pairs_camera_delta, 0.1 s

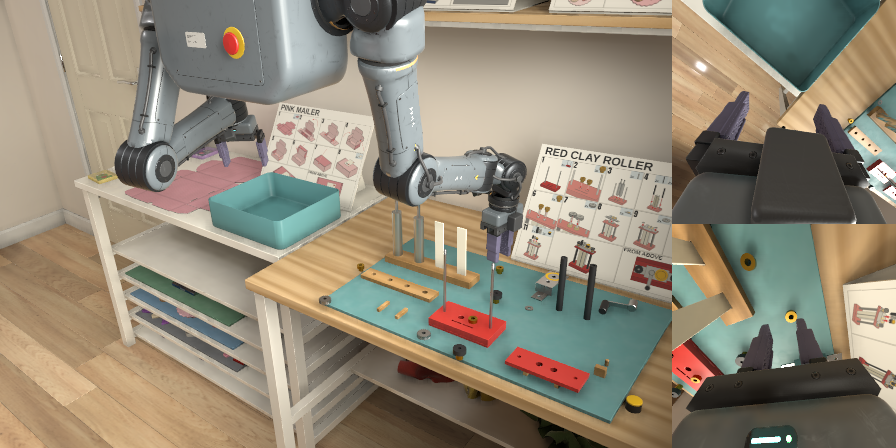R 387 69 1454, 5 89 46, 77 -32 55, 35. L -236 -166 1595, 13 76 64, 98 1 -21, 94. Base. Camera 783, -7 -90 -43

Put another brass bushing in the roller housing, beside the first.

R: position x=+5 y=+2 z=+16 rotation rx=+0.6 ry=-0.4 rz=+0.2 | L: position x=+0 y=+0 z=+0 rotation rx=-0.1 ry=+0.0 rz=+0.0 | base forward=+0 left=+0 turn_left=+0.0
